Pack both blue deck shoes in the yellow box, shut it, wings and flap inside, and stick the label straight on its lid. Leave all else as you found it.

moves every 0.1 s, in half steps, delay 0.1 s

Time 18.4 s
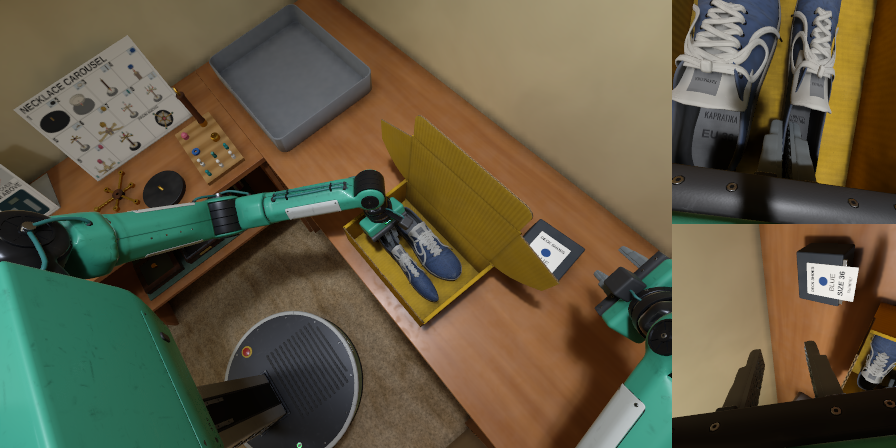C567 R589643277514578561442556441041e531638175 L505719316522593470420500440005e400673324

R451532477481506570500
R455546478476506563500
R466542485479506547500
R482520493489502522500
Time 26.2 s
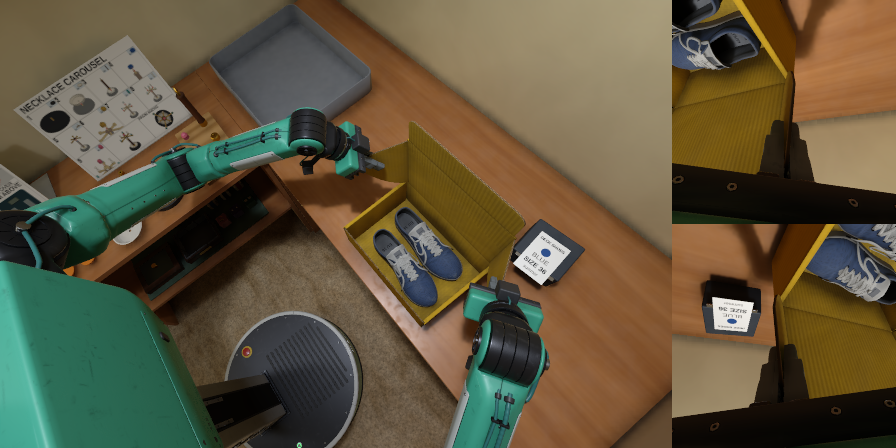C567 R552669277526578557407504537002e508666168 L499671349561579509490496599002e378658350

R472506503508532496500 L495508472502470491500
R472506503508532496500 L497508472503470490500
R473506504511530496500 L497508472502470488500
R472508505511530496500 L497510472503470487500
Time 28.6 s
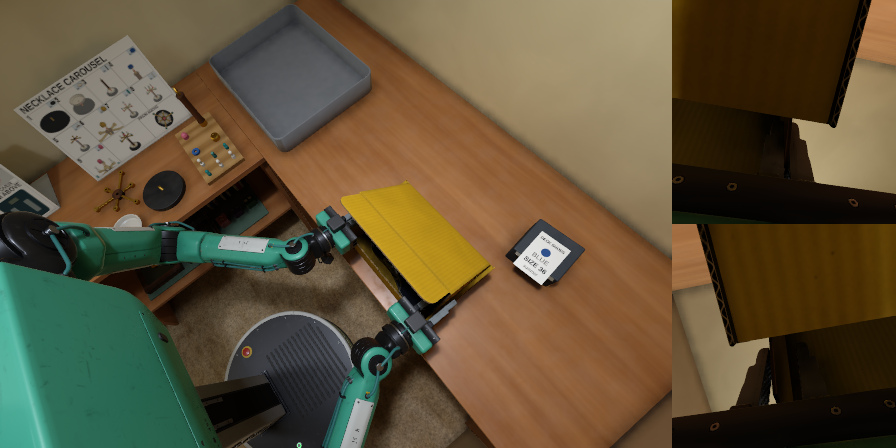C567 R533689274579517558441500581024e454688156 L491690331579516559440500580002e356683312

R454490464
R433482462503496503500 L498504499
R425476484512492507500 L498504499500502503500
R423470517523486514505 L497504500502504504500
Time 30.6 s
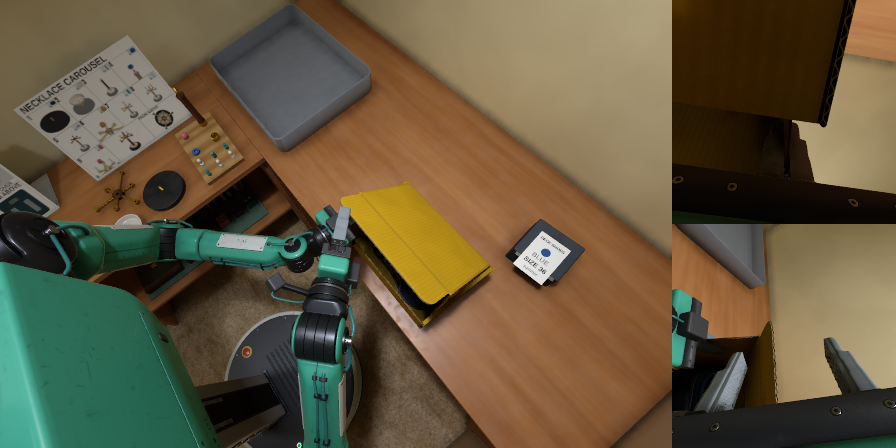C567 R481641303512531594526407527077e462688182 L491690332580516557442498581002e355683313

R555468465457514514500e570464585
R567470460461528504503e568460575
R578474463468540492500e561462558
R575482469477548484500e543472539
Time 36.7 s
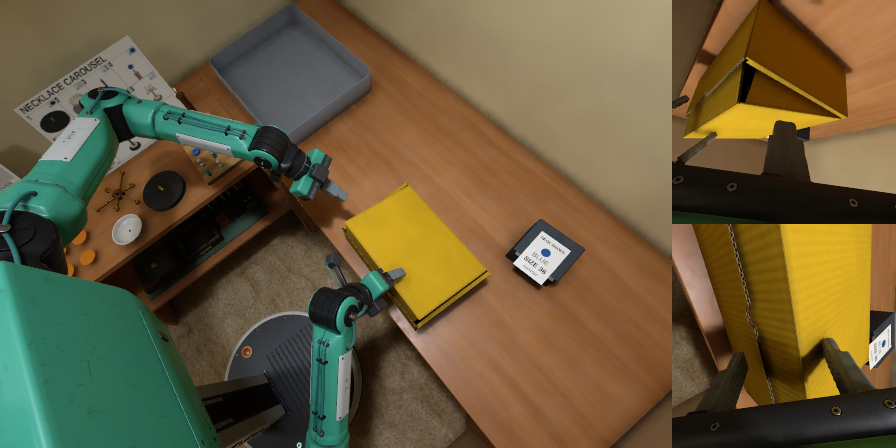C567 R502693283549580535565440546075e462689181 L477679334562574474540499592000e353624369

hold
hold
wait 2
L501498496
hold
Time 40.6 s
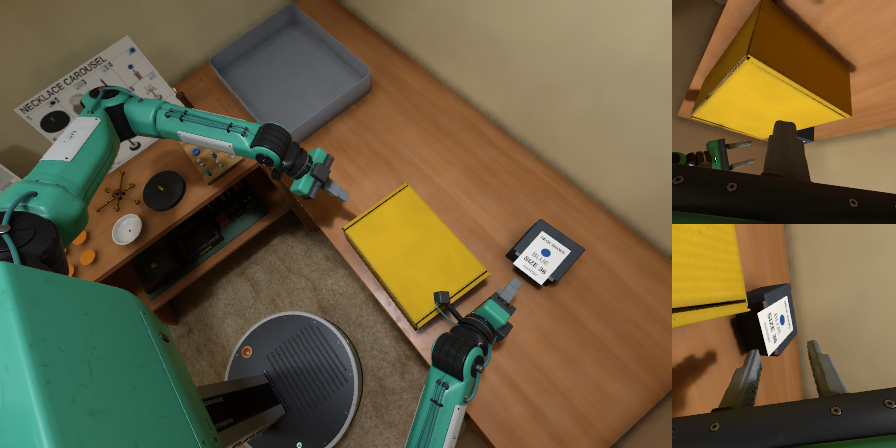C567 R568691279566541564529409528046e492676160 L477679333561574473541500591000e354624370

R531548516
hold
R497502497
hold
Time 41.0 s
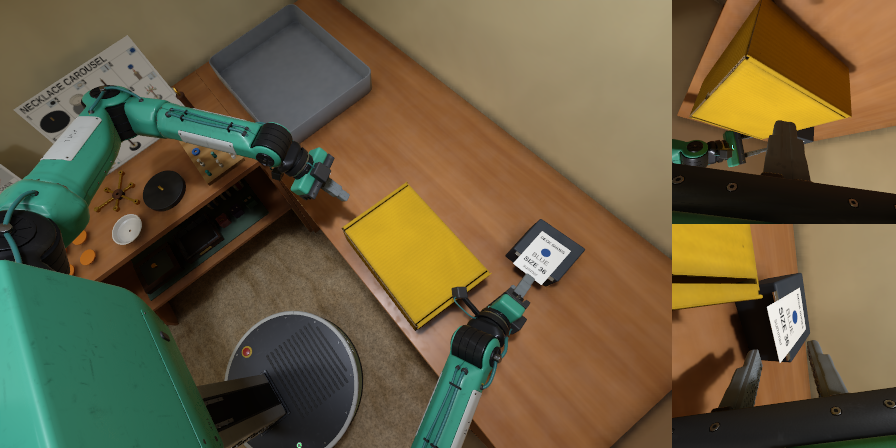C567 R576701282566541564529409528046e493677166 L477679333561574473541500591000e354624370

R502502501
R517510520e515492528
R533520535500502500500e520490551
R536520535
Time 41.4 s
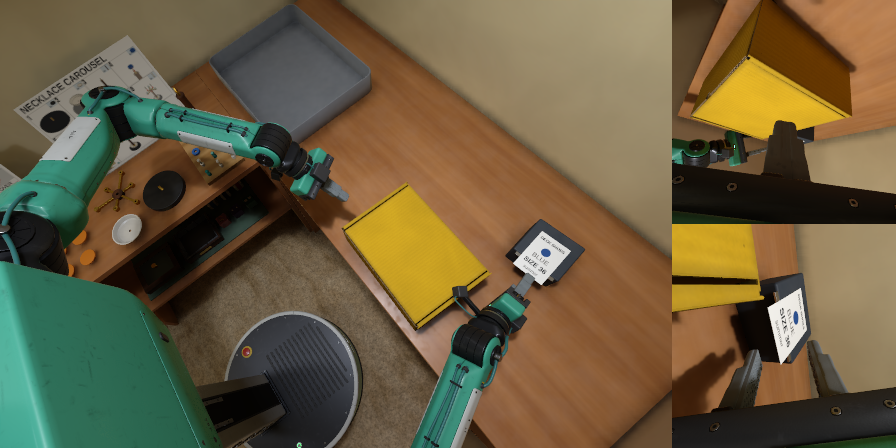C567 R578702284566541564529409528046e494676169 L477679333561574473541500591000e354624370

R528518529
R519510518
R512506510
R507502504
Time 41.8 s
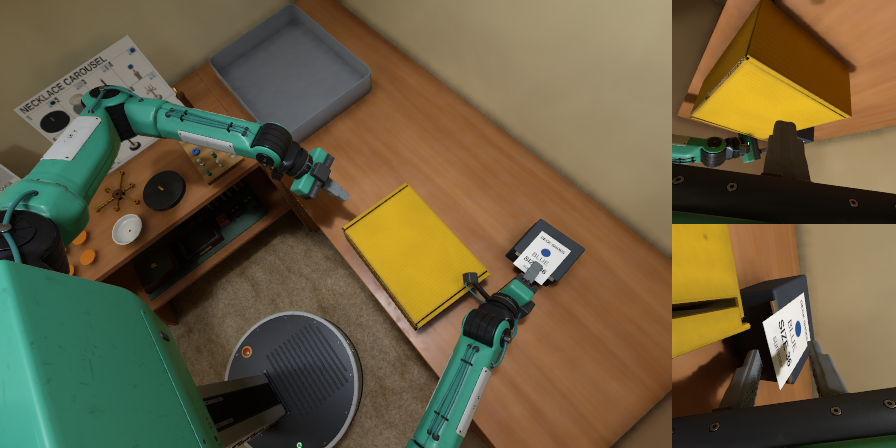C567 R585706290566541563530409528046e497674178 L477679333561574473541500591000e354624370

hold
hold
R497498497500500500460
R497498497500500500460
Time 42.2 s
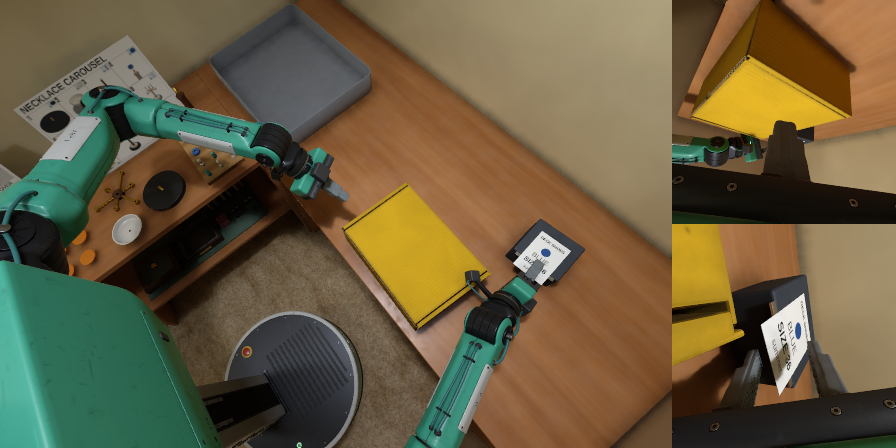C567 R586707291566541563530409528046e498674180 L477679333561574473541500591000e354624370

R500498497500500500460
hold
hold
R498506496
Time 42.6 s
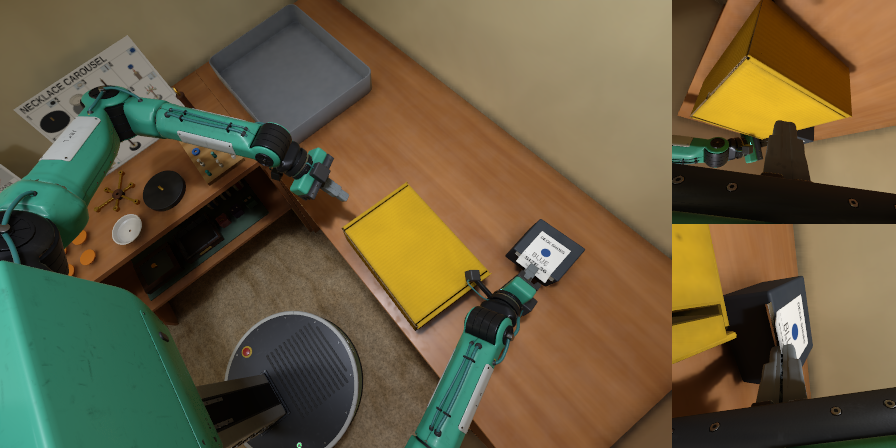C567 R586706291566540563529409528000e498674180 L477679333561574473541500591000e354624370

R498504496
R498490496500500503500
R498472496
R498454496
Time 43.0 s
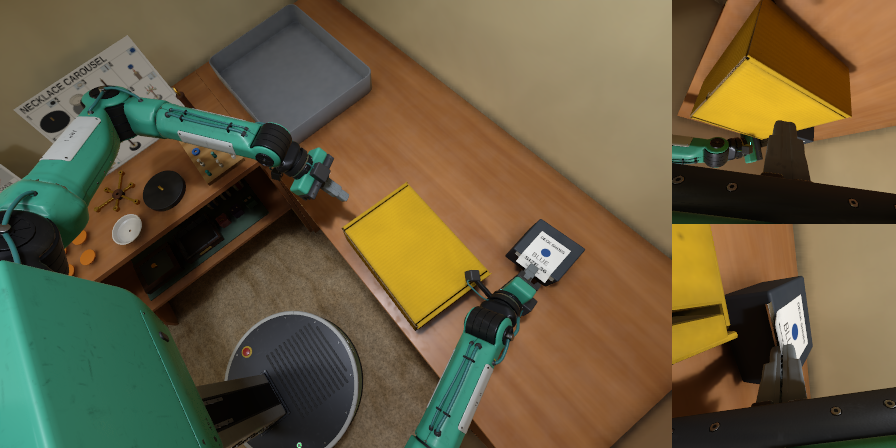C567 R586705291566540563529409528000e498674179 L477679333561574473541500591000e354624370

R500444497e522484490 L498496496500500500500
R498436499e526480491
R501426498e527480489
R500420500e528480492
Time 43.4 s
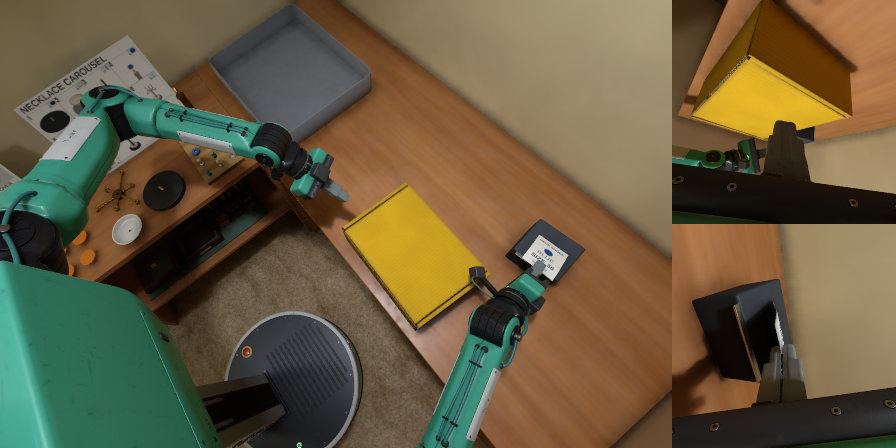C567 R586694291566541563530409528000e502671176 L477678333561574473541500591000e354624370

R500424497e525480495
R498454499e516486500 L498498499
R500484497
hold
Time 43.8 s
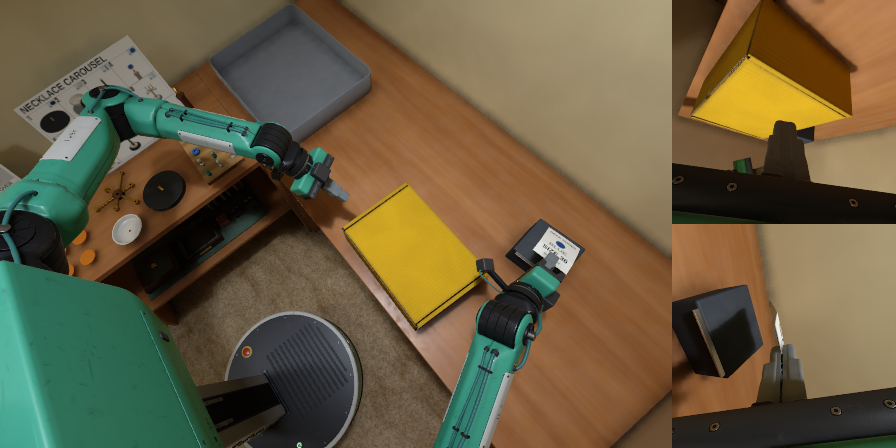C567 R586680291566541563530409528000e507667174 L477679333561574473541500591000e354624370

hold
hold
hold
R500498497
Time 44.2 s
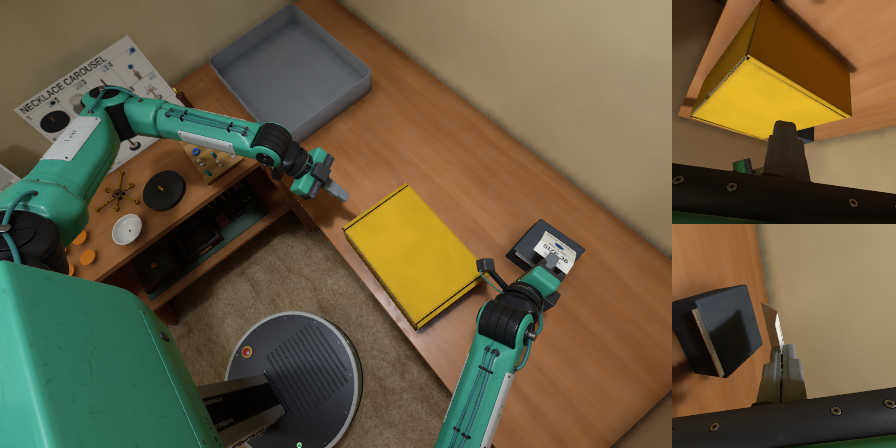C567 R586680291566541563530409528000e507667174 L477679333561574473541500591000e354624370

hold
hold
R500498497
hold
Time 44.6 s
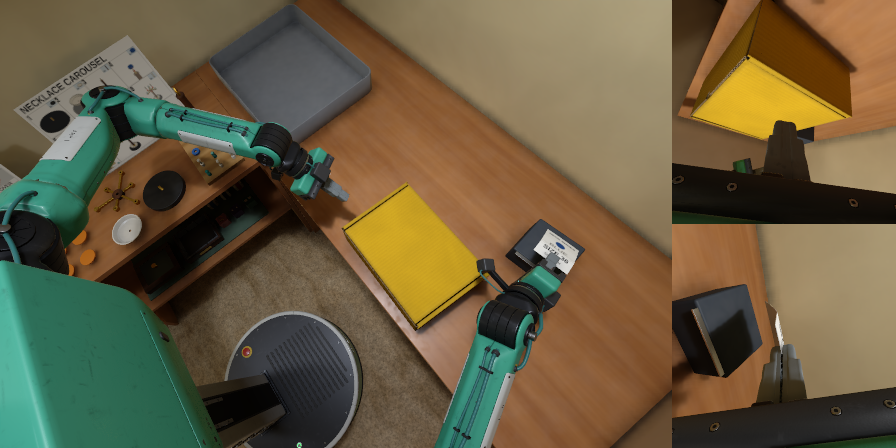C567 R586680291566541563530409528000e507667174 L477679333561574473541500591000e354624370

hold
R452496504503504497500
R406492510504506495500
R390490513504508495500e430548512
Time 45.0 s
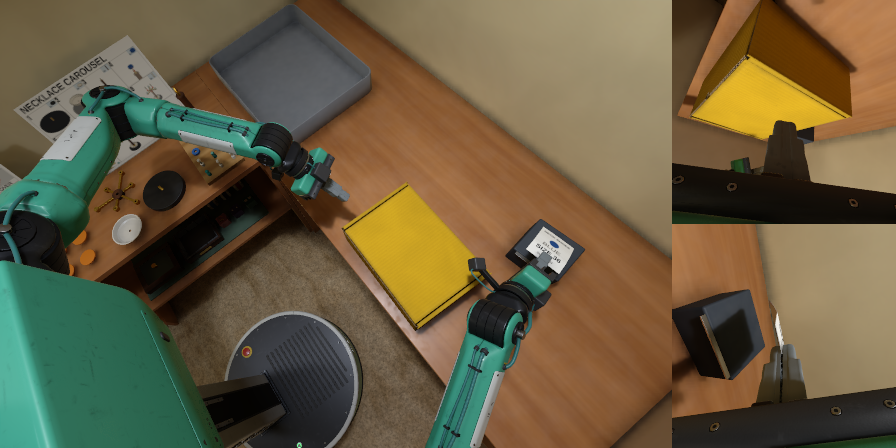C567 R579680292567540563529408526000e504670174 L477679333561574473541500591000e354624370

R392490514504508495500e431542518
R392494514504508495500e424542520
R391494516504508495500e418540523
R392492514504508495500e417536525
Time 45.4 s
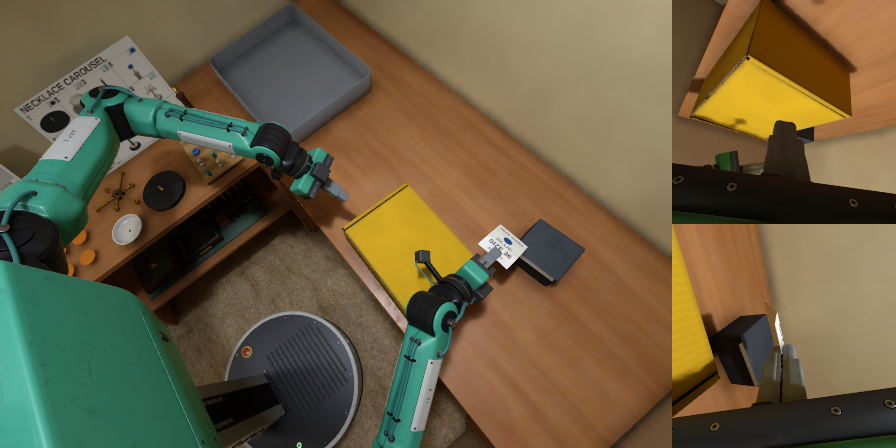C567 R555678295572535560528407522000e488680177 L477679333561574473541500591000e354624370

R392492514504508495500e417530525
R392494514504506495500e415526523
R392494514504506495500e415522523 L507498495
R396494512504508495500e418516523 L537502484
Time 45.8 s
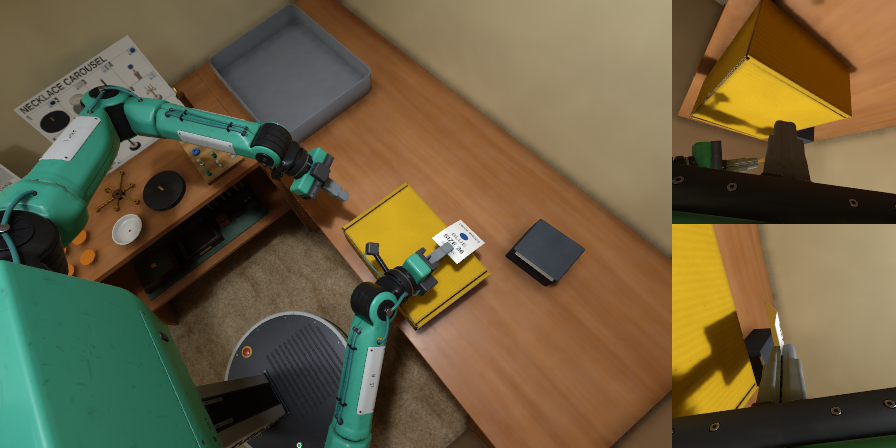C567 R531677299576531557525405519000e469687181 L477679333561574473541500591000e354624370

R402498512504508495500e422512518 L571506471500502500500
R428518505 L586510465
R456536500501502498500 L588510466e593526489
R474544494 L588510464
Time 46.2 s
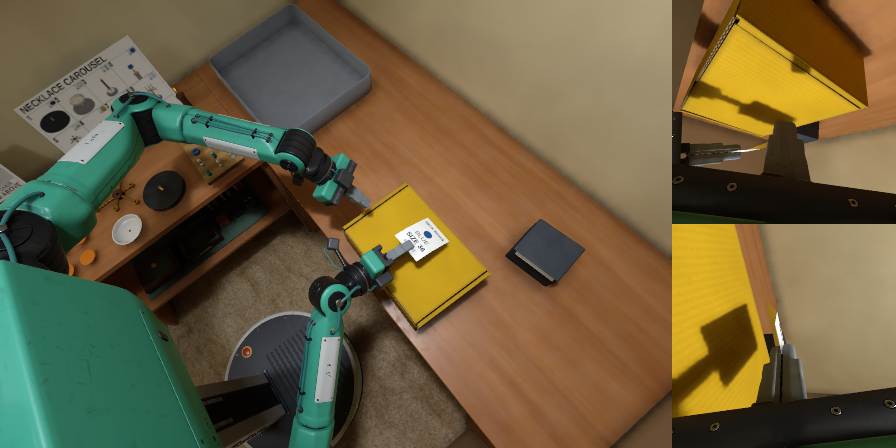C567 R513679302579528554524404515000e452690185 L492681328561574472542500591000e368630369

R482546490 L583508465500502500500
R483546489 L583512465
R488538490e496502486 L584516468
R489534491e499502489 L582522467503500500500
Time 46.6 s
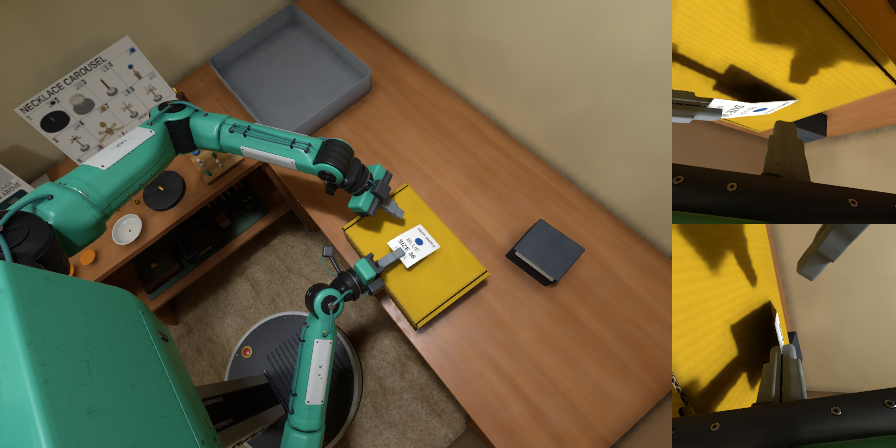C567 R509689300580528554523404515000e447690181 L512684321560574471543501590000e388635364

R492524491 L572526469503502500500
R494512492 L542518481
hold
hold
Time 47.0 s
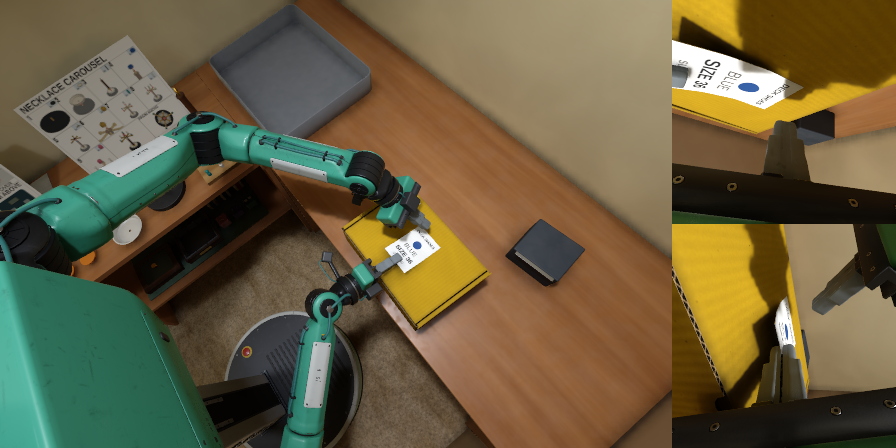C567 R508694299579528554523404515000e446691179 L524689316560575471544500590000e403638358

L497496500
R500498500
R501498498
R501498498
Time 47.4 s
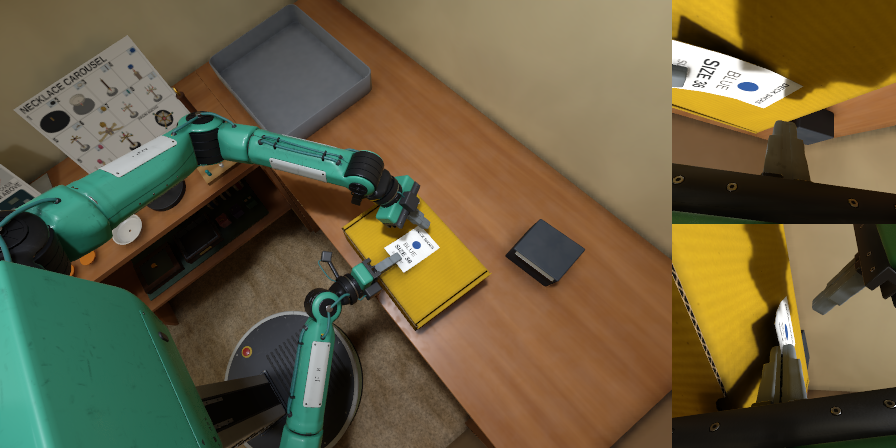C567 R507694299579528554523404515000e446691179 L524689316560575471544500590000e402638358

R501498498
hold
hold
R500498497 L506512484
L512526471
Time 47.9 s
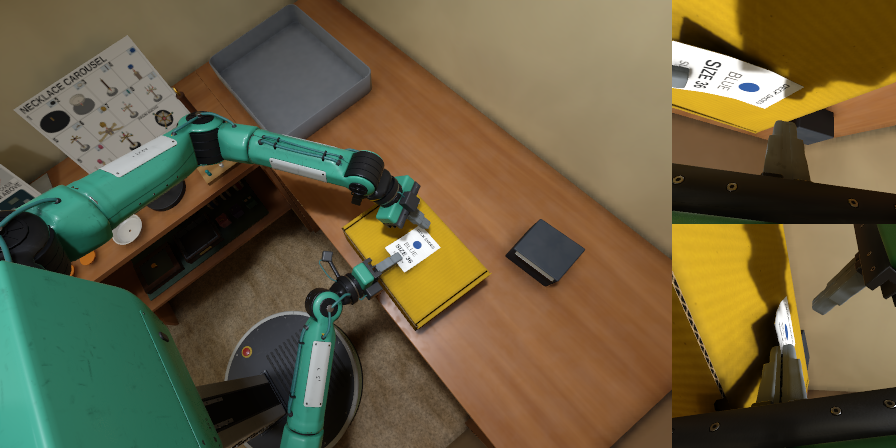C567 R508694299579528554523404515000e446691179 L524689316560575471544500590000e402638358

L514532465
L513530469
L507532480
R498498499500500500510 L501534493
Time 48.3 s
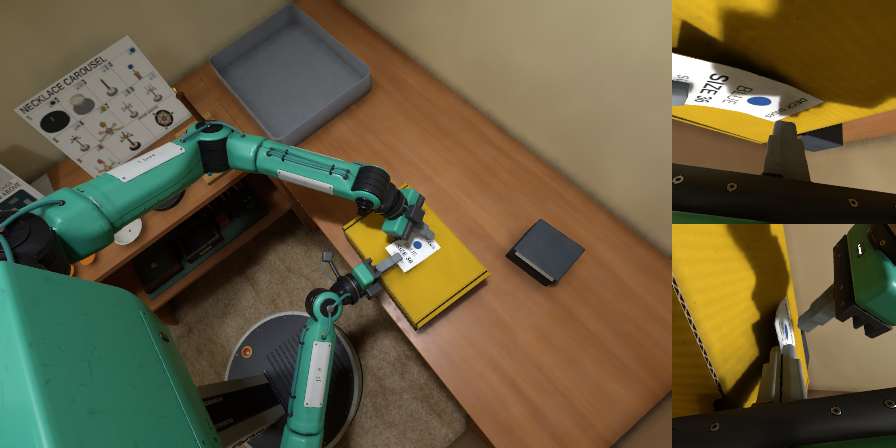C567 R508694299579528554523404515000e446691179 L527695310560575471544500590000e406642354

L497522497
hold
hold
R498498496
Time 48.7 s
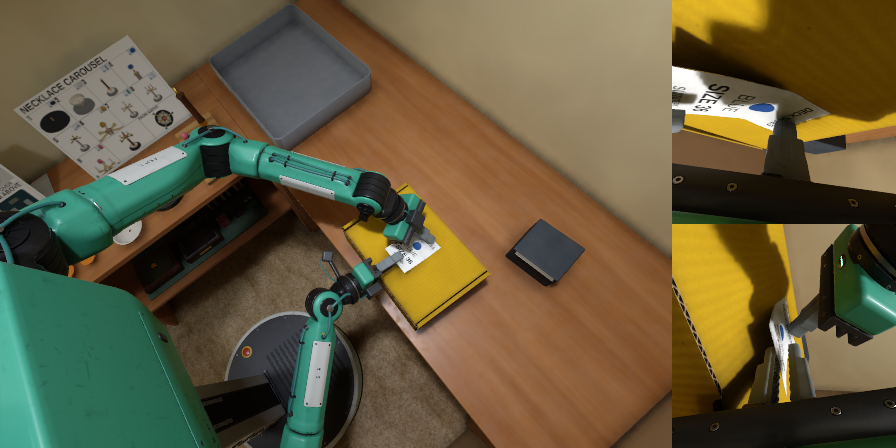C567 R508694299580528554523404515010e446690179 L527698309561574471544500590000e406644352

R494496492
R483494486
R470490477
R460484470500500500505e479500472 L497514497
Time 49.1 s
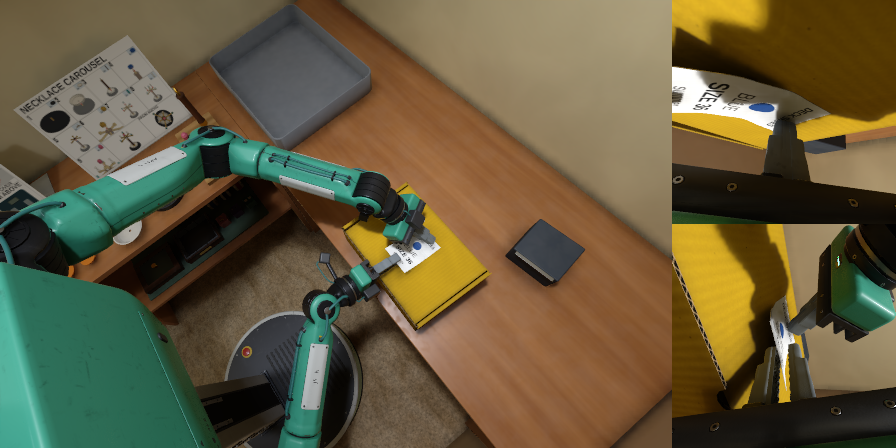C567 R506693297579528554523404515010e444691178 L527698309561573471544500590000e406644352

R459476453e478500458 L495502496
R462466440501500498506e475498445 L488490493e498490509
R461462431e475494440 L467486477e483494512
R461462434e478490445 L451490465e471504510
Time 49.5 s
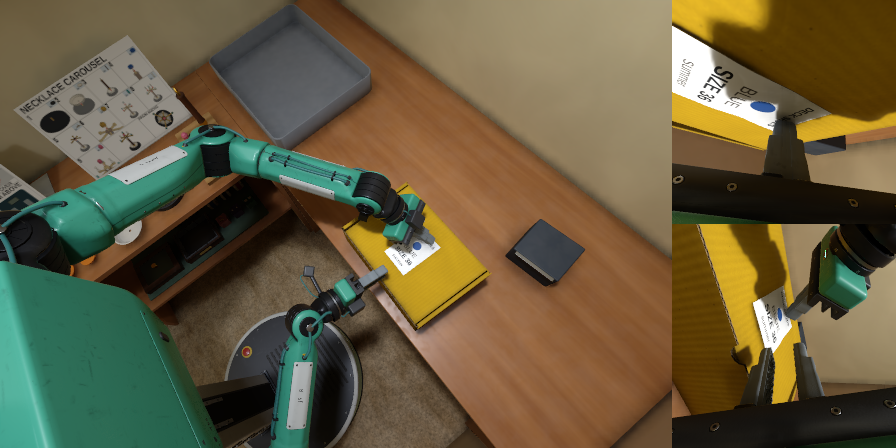C567 R497688288579528554523404515020e439691168 L526698309560574471544500590000e406643353

R475476458 L461512472e477510502
R492492485 L482526487
R503500500 L497522497
L497514497
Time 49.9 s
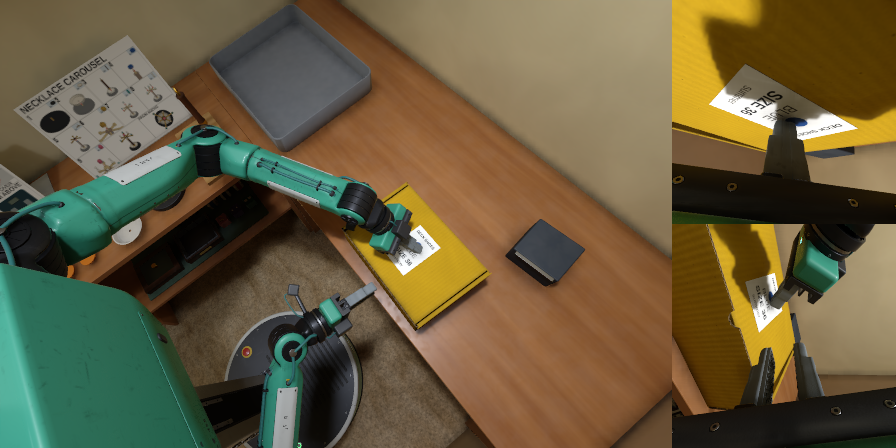C567 R491683279579527554523404515020e436689160 L519698304561574471543499590000e401645354

L495502496
L489490491
L468486476
L452490467
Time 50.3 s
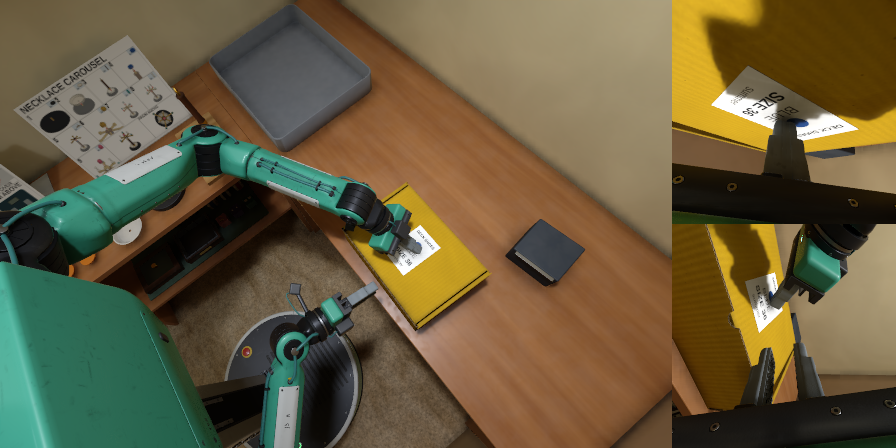C567 R492683279579527554523404515020e436689160 L518698303560574471544500590000e400645354

L462510474
L483526486
L497522495
hold
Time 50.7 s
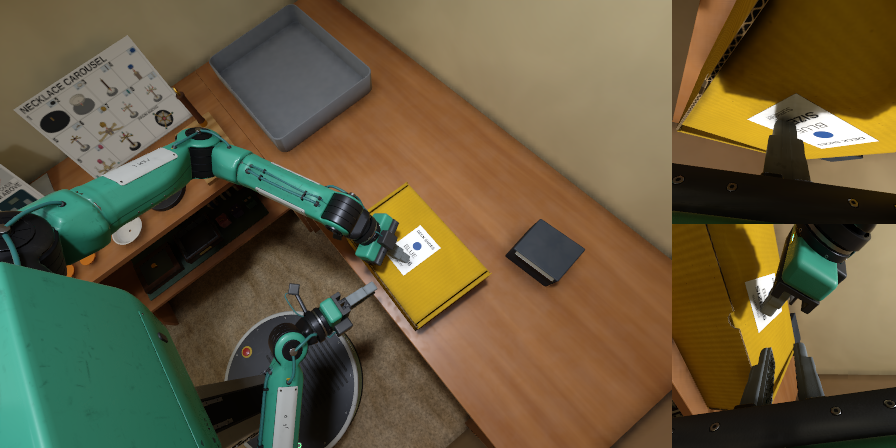C567 R492683279579527554523404515020e436689160 L511698298561574471543500590000e395647354

hold
hold
R513476472500500500525 L493484499
R525452445500500500540 L483454502500500503525
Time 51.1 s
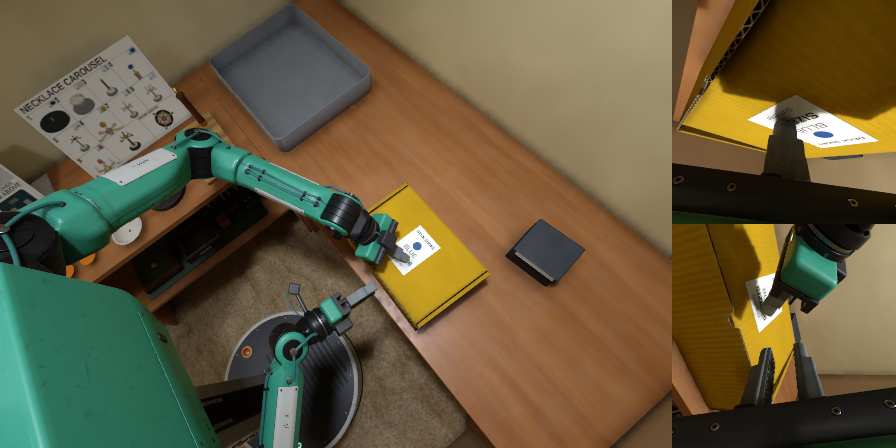C567 R492683279579527554523404515020e436689160 L511698298561574471544500590000e395647354

R528440432500500500540e526492454 L461432509
R524444437500502500520e529490459 L435434516500500500540
R514464462e519494477 L421438523500500500523
R503488490e507498495 L420440524500500500526
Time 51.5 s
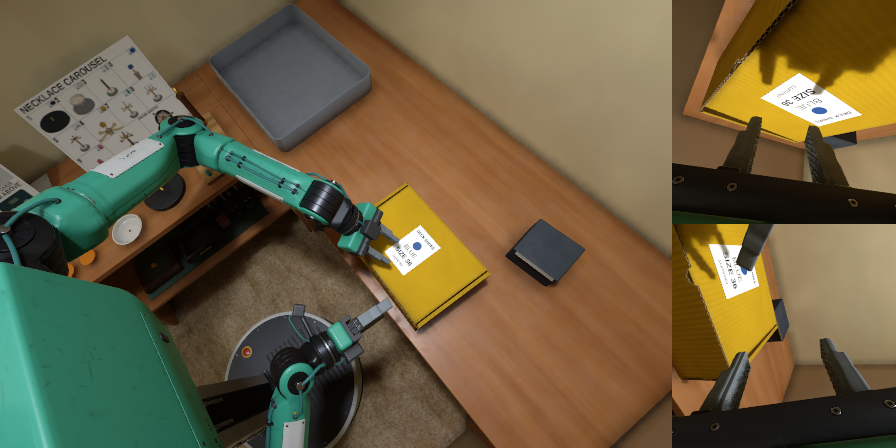C567 R498671265579528554524404515070e440688150 L501685301560574471543500590048e388642360

Re502500501 L419440526
L425444524
L454466511
hold
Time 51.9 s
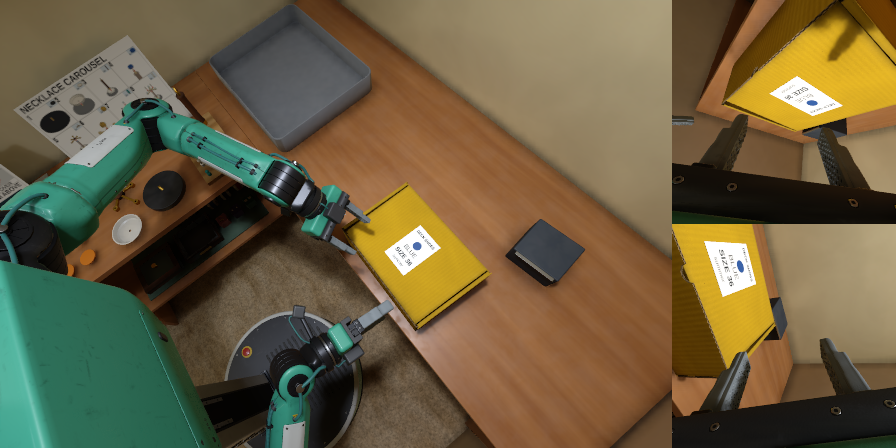C567 R498671266580528554523404515070e441687150 L484673307561574472543499590070e372633367

hold
L501500498
hold
hold
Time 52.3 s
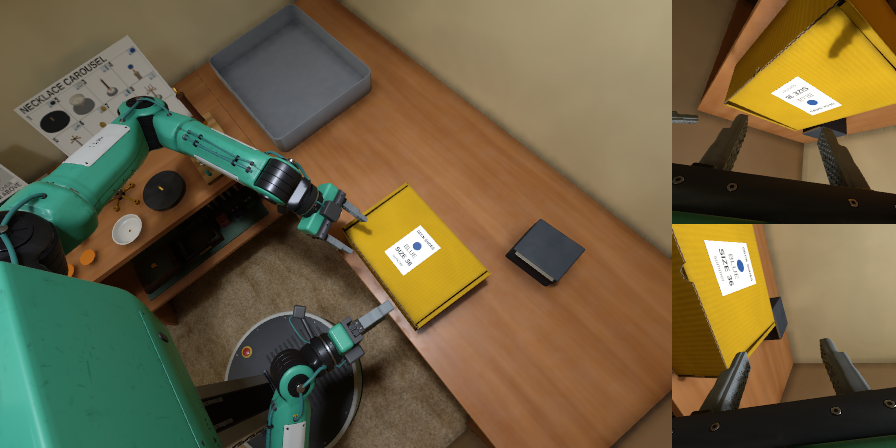C567 R498671265580528553524404515070e441687150 L484673307560574471543500590070e370632368

R495498496
L497498500
R498500496
hold
